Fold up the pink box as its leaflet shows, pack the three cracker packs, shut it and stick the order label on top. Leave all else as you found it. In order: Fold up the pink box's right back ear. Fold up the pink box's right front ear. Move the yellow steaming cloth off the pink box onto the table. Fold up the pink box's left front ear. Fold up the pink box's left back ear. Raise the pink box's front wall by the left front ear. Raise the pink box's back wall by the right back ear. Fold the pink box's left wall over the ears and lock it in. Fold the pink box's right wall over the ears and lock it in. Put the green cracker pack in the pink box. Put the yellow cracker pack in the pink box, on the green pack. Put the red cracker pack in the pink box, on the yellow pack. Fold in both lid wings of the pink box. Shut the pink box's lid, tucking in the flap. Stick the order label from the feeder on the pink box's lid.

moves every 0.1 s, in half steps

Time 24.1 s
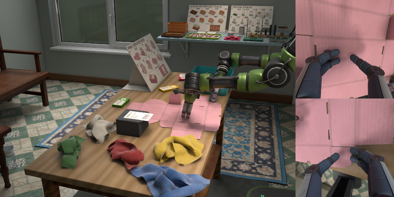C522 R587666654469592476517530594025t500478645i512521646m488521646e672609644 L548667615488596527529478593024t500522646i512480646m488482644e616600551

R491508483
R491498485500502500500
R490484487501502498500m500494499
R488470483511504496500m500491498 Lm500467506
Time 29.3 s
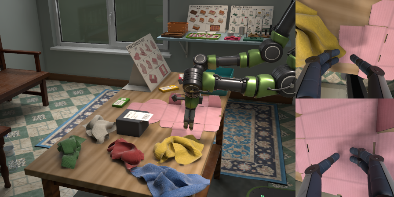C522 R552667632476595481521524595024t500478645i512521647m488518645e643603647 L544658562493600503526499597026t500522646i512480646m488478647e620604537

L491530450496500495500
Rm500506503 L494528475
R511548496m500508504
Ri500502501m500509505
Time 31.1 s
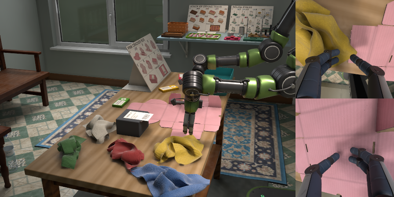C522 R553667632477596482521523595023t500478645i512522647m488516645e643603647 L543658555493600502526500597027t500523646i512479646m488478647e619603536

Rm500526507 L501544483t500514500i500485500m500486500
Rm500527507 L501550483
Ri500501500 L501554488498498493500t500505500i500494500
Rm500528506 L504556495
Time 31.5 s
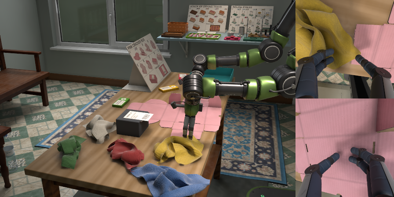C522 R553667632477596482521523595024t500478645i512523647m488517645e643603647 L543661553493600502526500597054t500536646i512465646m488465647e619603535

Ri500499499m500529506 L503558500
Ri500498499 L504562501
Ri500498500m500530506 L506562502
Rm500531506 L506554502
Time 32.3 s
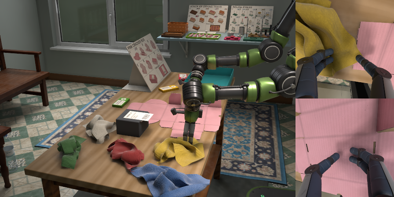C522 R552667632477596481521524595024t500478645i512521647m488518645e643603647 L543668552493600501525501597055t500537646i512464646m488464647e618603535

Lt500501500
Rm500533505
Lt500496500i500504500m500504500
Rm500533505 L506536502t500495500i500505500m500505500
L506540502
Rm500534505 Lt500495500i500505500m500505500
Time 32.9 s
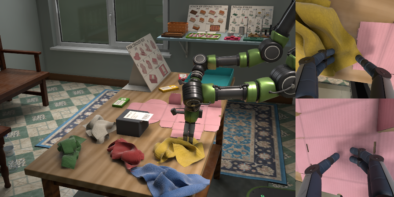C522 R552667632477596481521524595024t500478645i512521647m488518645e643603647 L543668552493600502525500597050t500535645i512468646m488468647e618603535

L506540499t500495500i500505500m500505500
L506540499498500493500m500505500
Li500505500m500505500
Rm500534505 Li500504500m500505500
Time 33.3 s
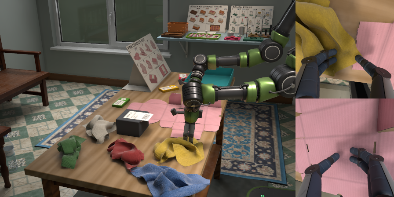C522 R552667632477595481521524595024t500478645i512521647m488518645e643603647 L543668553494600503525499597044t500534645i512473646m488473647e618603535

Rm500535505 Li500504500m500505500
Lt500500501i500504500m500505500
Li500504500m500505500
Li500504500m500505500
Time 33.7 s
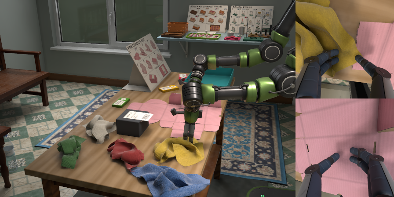C522 R552667631477595481521524595024t500478645i512521647m488519645e643603647 L543668553494600503525499597039t500535645i512478646m488479647e617603535

L506540499i500504500m500505500
Rm500535504 Li500504500m500505500
Li500504500m500505500
Rm500536504 Li500504500m500505500
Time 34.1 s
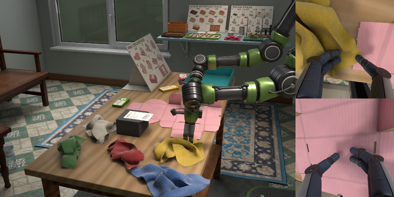C522 R552667631477595481521524595024t500478645i512521647m488519645e643603647 L543668552494600503525499597035t500535646i512482646m488485647e617603535

Li500504500m500505500
R512554501 Li500504500m500505500
Li500504500m500505500
Li500504500m500505500
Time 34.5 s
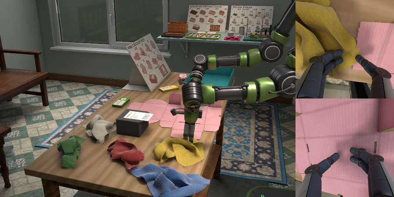C522 R552667631477595481521524595024t500478645i512521647m488519645e643603647 L543668552494600503525499597030t500536646i512486646m488490647e617603535

L506538499i500505500m500505500
L504530495i500505500m500505500
Rm500535505 L500522487i500505500m500505500
L495520474t500499500i500505500m500505500
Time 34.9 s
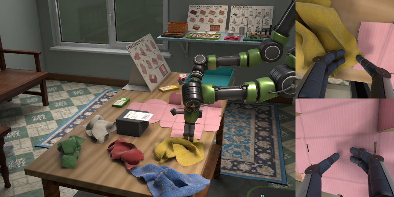C522 R552667631477595481521524595024t500478645i512521647m488519645e643603647 L542668552494600502525499597025t500536646i512492647m488496647e617603535

R512554501m500535505 L489520461t500499500i500505500
L487522452i500505500
L487524452i500505500
L491526463500500493500t500493498i500504498m500505497
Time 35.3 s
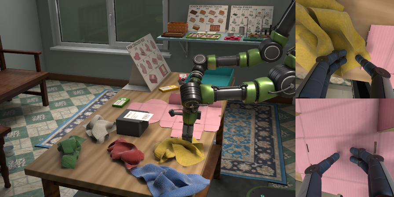C522 R552667631477596481521524595024t500478645i512521647m488519645e643603647 L540666545493600501525501597020t500535646i512497647m488499647e615602533

Lt500479494i500512493m500514492
Lt500495500i500502500m500500501
Lt500498501i500499502m500496502
Lt500500503m500493504
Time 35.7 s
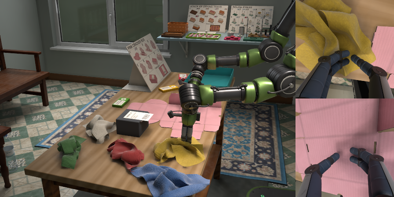C522 R552667631477596481521524595024t500478645i512521647m488519645e643603647 L539666542493600501525500597005t500525645i512502645m488504645e614602532

Lt500497501
Lt500496501
Lt500495500
Lt500495500
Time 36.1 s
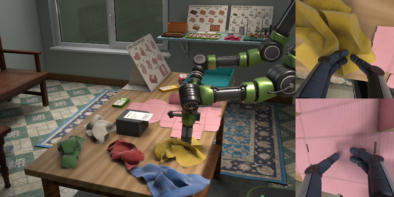C522 R552667631477596481521524595024t500478645i512521647m488519645e643603647 L539666542493600501525500597003t500521646i512500646m488501646e614601532

L504528505t500494499
Lt500494500
Rm500534505 Lt500495500
L503530502t500495500
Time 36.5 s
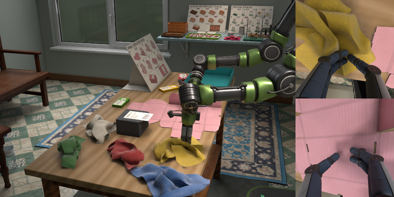C522 R552667631477596481521524595024t500478645i512521647m488519645e643603647 L539666542493600501525500597000t500514646i512500646m488501646e614601532

Lt500495500
Lt500495500
Lt500495500
Lt500494500
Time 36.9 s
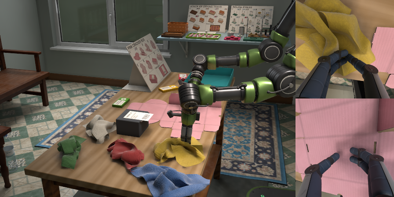C522 R552667631477596481521524595024t500478645i512521647m488519645e643603647 L538666542493600501525500597000t500510646i512500647m488500647e614601532

Lt500494500
Lt500493499
Lt500492497i500505498m500505498
Lt500481489i500515492m500515492
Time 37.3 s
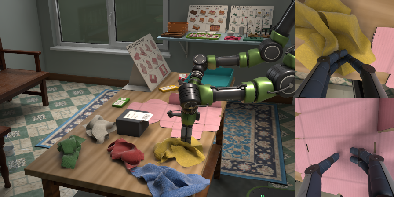C522 R552667631477596481521524595024t500478645i512521647m488519645e643603647 L538666542493600501525500597000t500506647i512498647m488499647e614601532

Lt500471480i500524486m500524486
Lt500469477i500526483m500526483
Lt500471479i500524484m500524484
Lt500476483i500520487
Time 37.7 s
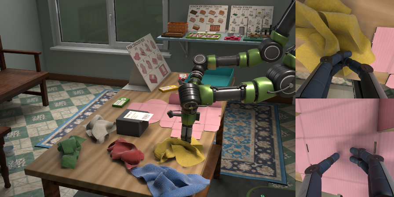C522 R552667631477596481521524595024t500478645i512521647m488519645e643603647 L538666542493600501525500597000t500493638i512509641m488509641e614601532

Lt500482487i500515490m500515490
hold
L507526508t500488491i500509494m500509494
L505518516t500506501i500491502m500491502
L506512528t500527506i500471505m500471505
L507508540t500533507i500466505m500466505
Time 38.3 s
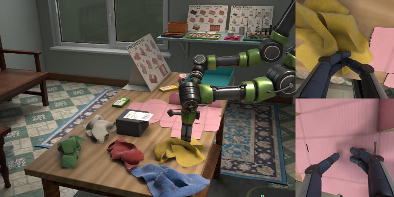C522 R552667631477596481521524595024t500478645i512521647m488519645e643603647 L539665544493600501525500597000t500496638i512505641m488505641e614602532

Rm500534505 L507512546i500468506m500468506
L506516548
L505524539t500514502i500486502m500486502
L504530528
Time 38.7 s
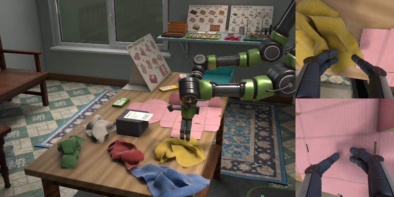C522 R552667631477596481521524595024t500478645i512521647m488519645e643603647 L539662550493600501525500597034t500527645i512475646m488475647e615602534

L503536515
L505544504i500499500
L504552498499500492500
L505560494
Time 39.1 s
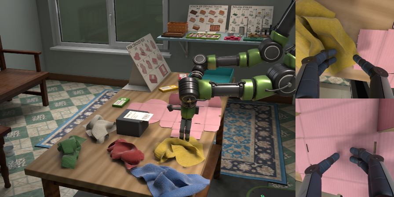C522 R552667631477596481521524595024t500478645i512521647m488519645e643603647 L539664551493600501525500597040t500529646i512472647m488472647e615602535

Rm500533506 L505564494
L509566495
L511564499
L513556500500500490500
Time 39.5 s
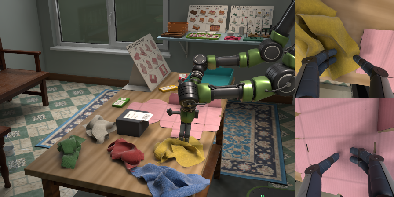C522 R552667632477596481521524595024t500478645i512521647m488519645e643603647 L538668550493600501525501597040t500529646i512472647m488472647e614601534

hold
hold
L510544500
hold
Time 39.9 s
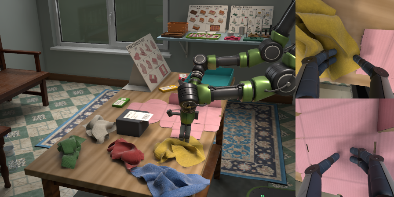C522 R552667631477595481521524595024t500478645i512521647m488519645e643603647 L538668550494600502525500597039t500529645i512472647m488472647e613601534

hold
Lt500496501i500505500m500505500
L512542501
Li500505500m500505500
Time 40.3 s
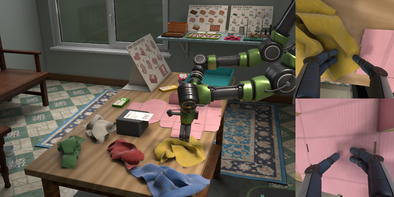C522 R552667631477595481521524595024t500478645i512521647m488519645e643603647 L538668550494600502525499597034t500528646i512476647m488476647e613601534

Lt500501500i500505500m500505500
Li500505500m500505500
Li500505500m500505500
Li500505500m500505500
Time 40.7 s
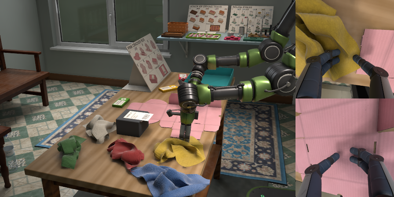C522 R552667631477596481521524595024t500478645i512521647m488519645e643603647 L538668550494600502525500597030t500529645i512481647m488481647e613601534

Li500505500m500505500
Li500505500m500505500
Li500505500m500505500
Li500505500m500505500
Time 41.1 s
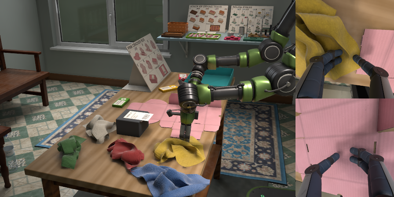C522 R552667631477596481521524595024t500478645i512521647m488519645e643603647 L538668550494600502525500597025t500529645i512487647m488487647e613601534

Li500505500m500505500
Li500505500m500505500
Li500505500m500505500
Li500505500m500505500
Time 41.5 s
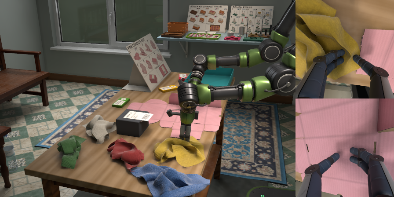C522 R552667631477596481521524595024t500478645i512521647m488519645e643603647 L538668550494600502525500597019t500529645i512492647m488492647e613601534

Li500505500m500505500
Li500505500m500505500
Li500505500m500505500
Lt500488497i500509496m500509496
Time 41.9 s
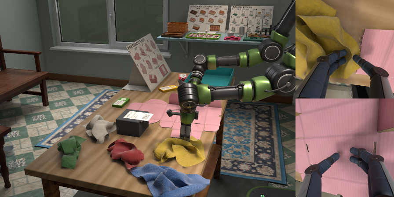C522 R552667631477596481521524595024t500478645i512521647m488519645e643603647 L538668550494600502525500597013t500529645i512498647m488498647e613601534

Lt500475491i500517490m500517490
Lt500466485i500523485m500523485
Li500519488m500519488
Lt500476488m500518489
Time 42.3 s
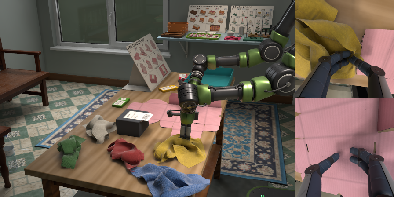C522 R552667632477596481521524595024t500478645i512521647m488519645e643603647 L539669550494600501525500597000t500517642i512505643m488505643e613601534

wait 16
L506528495
L503518487
L498516473
L494520465
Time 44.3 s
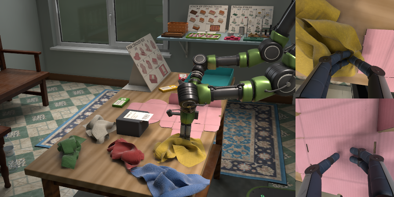C522 R552667632477596481521524595024t500478645i512521647m488519645e643603647 L538667548494600501525500597000t500517642i512506643m488505643e613601534

Rm500534505 L494526458
L491530453
L493532454502500491500
L494532458
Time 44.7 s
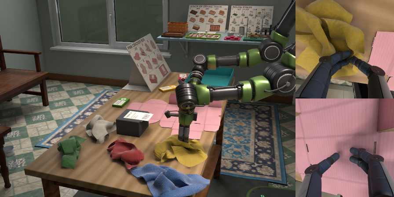C522 R552667631477596481521524595024t500478645i512521647m488519645e643603647 L535666541493600501525501597000t500517642i512506643m488505643e610600532

L499534472
L502534484
L506536495
hold
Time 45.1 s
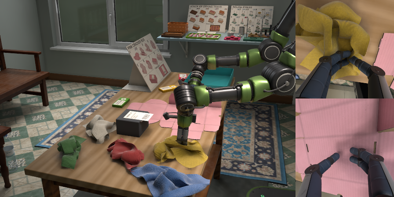C522 R552667631477596481521524595024t500478645i512521647m488519645e643603647 L534666537493600501525500597000t500517642i512506643m488505643e609599530

hold
hold
L511544511t500478490i500514491m500514491
L512548517t500488497i500498499m500498499
L511550519t500500502i500480503m500480503
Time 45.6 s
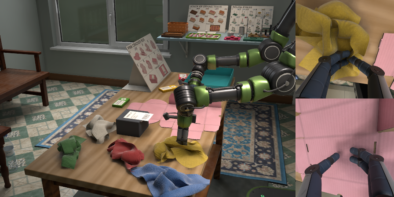C522 R552667631477596481521524595024t500478645i512521647m488519645e643603647 L534666538493600501525500597000t500515642i512503643m488503643e609599530

L511546516t500506503i500475503m500475503
L511540511t500510504i500475503m500475503
Rm500533506 L510532507t500506503i500486502m500487502
L508508506t500502501i500495501m500495501
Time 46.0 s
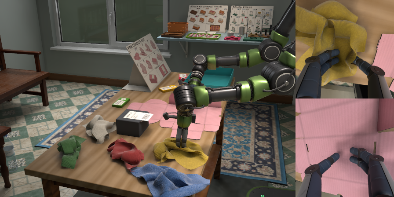C522 R552667632477596481521524595024t500478645i512521647m488519645e643603647 L534666539493600501525500597027t500522646i512478647m488478647e609599531

L504482508502500491500
L497464530506502495500m500501500
L489462560510502500500
L478480597518504506500
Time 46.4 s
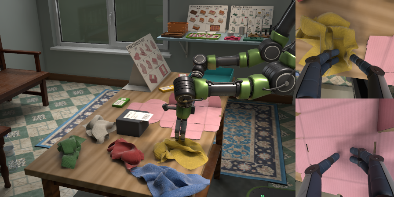C522 R552667632477596481521523595024t500478645i512521647m488519645e643603647 L533659543492600503526499597026t500522646i512479647m488479647e609599532

L471504624527504511500
L466528640532506514500
L465544647535506514500
L467558651535506514500
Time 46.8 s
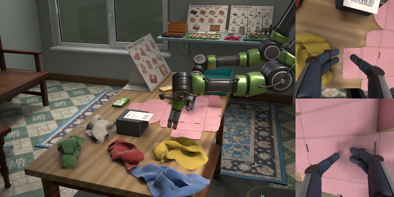C522 R552667632477596481521524595024t500478645i512521647m488519645e643603647 L526654565480596520530487594026t500522646i512479647m488479647e609599535

L473572646534506511500
L485596625528504506500
L498618597523504500500
L511622564
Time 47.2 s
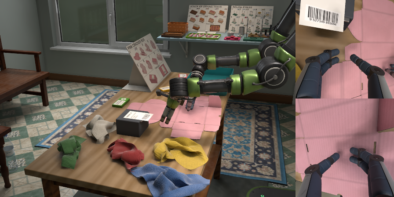C522 R552667632477596481521524595024t500478645i512521647m488518644e643603647 L521657583471590533535477591026t500522646i512479647m488479647e605597540

L521616539509502489500
L525604519
hold
hold
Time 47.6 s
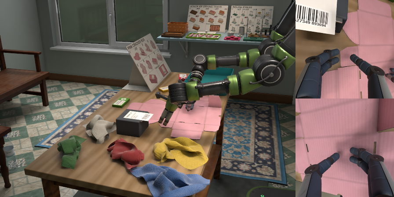C522 R552667632477596481521523595024t500478645i512521647m488518644e643603647 L519662588468587538536474590026t500522646i512479647m488479647e602595542

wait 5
L535584497
hold
hold
L534584498
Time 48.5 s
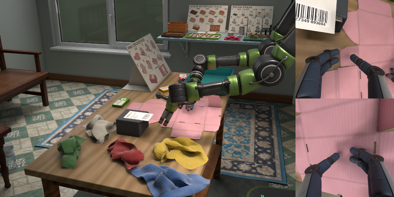C522 R552667632477596481521523595024t500478645i512521647m488518644e643603647 L520662588468587538536474589026t500522646i512479647m488479647e602595542

hold
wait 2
L541608496498500476500
L549632495500500474500
L551636496
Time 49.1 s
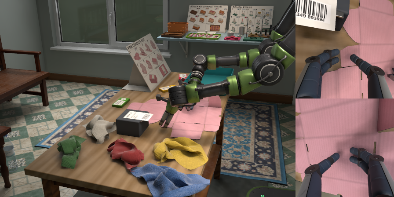C522 R552667632477596481521523595024t500478645i512521647m488518645e643603647 L520665588469587539536473589026t500522646i512479647m488479647e601595542

L548624499
L552612502
L554606506
L555604517
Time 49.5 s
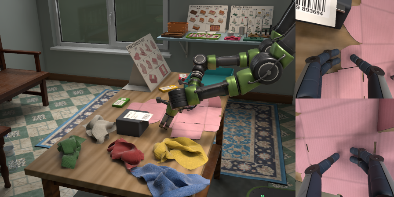C522 R552667631477596481521523595024t500478645i512521647m488519645e643603647 L520667589469587539536473589024t500522646i512479647m488483645e600593542

L555600524m500495502
L552596525m500494503
L547586518m500493504
L538564516496500482500
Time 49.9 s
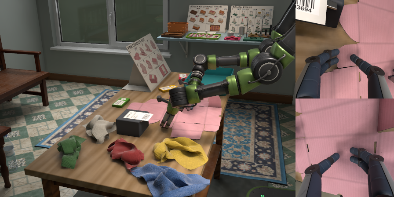C522 R552667631477596481521523595025t500478645i512521647m488520645e643603647 L521666591470587538536473590027t500522646i512479647m488477645e600594543

Rm500532505 L528542519491498485500m500497504
L522522527482494491500m500500503
L517510533471488495500m500504501
L523516535464486498500m500508499
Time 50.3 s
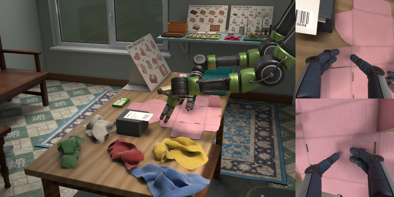C522 R552667632478596481521524595024t500478645i512521647m488518644e643603647 L521660596466589529534482593029t500522646i512479647m488474649e605596545

L524522534462484496500m500507498
L520532523471488495500m500504498
L515544504483494492500
L504560458503502487500
